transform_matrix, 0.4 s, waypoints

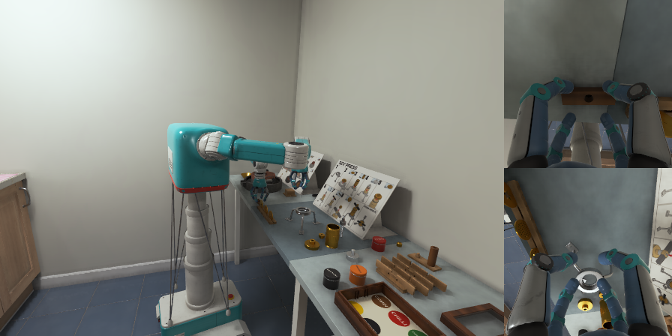R 458 -271 164, 0 -1 -100, 44 -90 0, 40, tips 0 -27 123, 27 0 123, 0 27 123, -27 0 123. L 355 -36 26, 0 0 -100, 65 -76 0, 53, tips 0 34 123, 33 0 123, 0 -33 123, -34 0 123. Base. Camera -238 -1237 532, 40 89 -23, 91 -41 2
right matrix: 0.898 0.440 -0.004 0.458 0.440 -0.898 -0.006 -0.271 -0.006 0.004 -1.000 0.164; gripper: 0.040; thumb: 0.000 -0.027 0.123; index: 0.027 0.000 0.123; middle: 0.000 0.027 0.123; ring: -0.027 0.000 0.123
left matrix: 0.760 0.650 0.005 0.355 0.650 -0.760 0.001 -0.036 0.004 0.002 -1.000 0.026; gripper: 0.053; thumb: 0.000 0.034 0.123; index: 0.033 0.000 0.123; middle: 0.000 -0.033 0.123; ring: -0.034 0.000 0.123
base: 0.000 0.000 0.000

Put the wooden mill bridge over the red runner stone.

right matrix: 0.898 0.440 -0.004 0.458 0.440 -0.898 -0.006 -0.270 -0.006 0.003 -1.000 0.165; index: 0.027 0.000 0.124
left matrix: 0.766 0.642 0.006 0.355 0.642 -0.766 0.000 -0.037 0.005 0.004 -1.000 0.014; gripper: 0.029; thumb: 0.000 0.022 0.124; index: 0.021 0.000 0.123; middle: 0.000 -0.021 0.123; ring: -0.020 0.000 0.123
base: 0.000 0.000 -0.001
